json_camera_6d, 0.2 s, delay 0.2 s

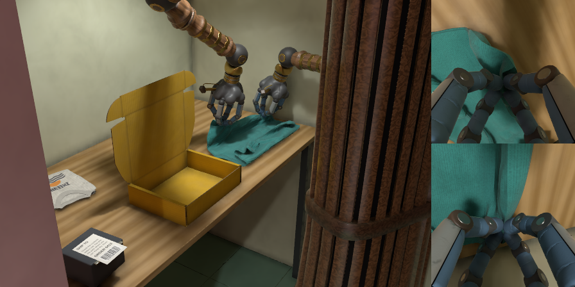R 209 -133 2081, -30 75 59, -15 -65 75, 5, tips 0 -13 175, 11 2 174, 2 12 174, -12 -1 174. L 26 -88 1883, -18 82 54, -90 -36 25, 7, tips 0 14 174, 12 -1 173, 1 -13 174, -12 0 174. Base. Camera 829, -1 -90 -43
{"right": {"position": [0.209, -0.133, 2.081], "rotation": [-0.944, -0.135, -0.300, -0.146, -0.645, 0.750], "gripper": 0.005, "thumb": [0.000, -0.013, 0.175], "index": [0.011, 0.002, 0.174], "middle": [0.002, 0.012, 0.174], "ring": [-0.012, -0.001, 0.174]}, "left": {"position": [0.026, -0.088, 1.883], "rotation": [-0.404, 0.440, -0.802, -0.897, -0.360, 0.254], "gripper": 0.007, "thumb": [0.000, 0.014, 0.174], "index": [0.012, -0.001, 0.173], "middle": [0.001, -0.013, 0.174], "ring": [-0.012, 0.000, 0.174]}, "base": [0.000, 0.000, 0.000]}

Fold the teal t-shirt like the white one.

{"right": {"position": [0.217, -0.131, 2.076], "rotation": [-0.920, -0.187, -0.345, -0.122, -0.698, 0.706], "gripper": 0.000, "thumb": [0.000, 0.004, 0.163], "index": [-0.014, 0.000, 0.155], "middle": [0.000, -0.014, 0.155], "ring": [0.014, 0.000, 0.155]}, "left": {"position": [0.050, -0.087, 1.865], "rotation": [-0.407, 0.450, -0.795, -0.883, -0.418, 0.215], "gripper": 0.000, "thumb": [0.000, -0.001, 0.165], "index": [-0.010, 0.000, 0.157], "middle": [0.000, 0.011, 0.156], "ring": [0.012, 0.000, 0.156]}, "base": [0.000, 0.000, 0.000]}
